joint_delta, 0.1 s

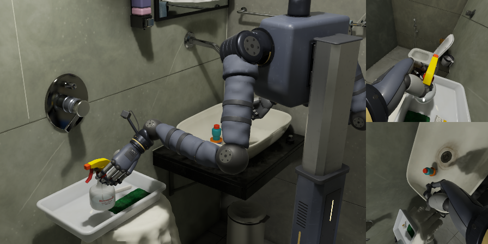R joints -27 12 -10 132 31 -57 93, 365 -61 961, 29 94 -21, 59 -34 -73, 0, tips 33 78 94, 28 107 124, 5 40 64, -10 38 58, -22 37 55. L joints -28 22 27 114 -26 -83 141, 271 625 924, 50 54 -67, 73 -68 0, 23, tips 15 -30 123, 20 -69 126, 4 -67 125, -12 -62 122, -27 -64 109. Torso joints 811. Base. Camera -911 1148 1622, 75 -54 -38, -58 -81 0

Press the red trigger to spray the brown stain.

R500501500500501501500500t500500500i501504498m500500500r500500500l500500500 L496498500505499506502485t503473489i500523492m501509497r500500500l500500500 B500500500
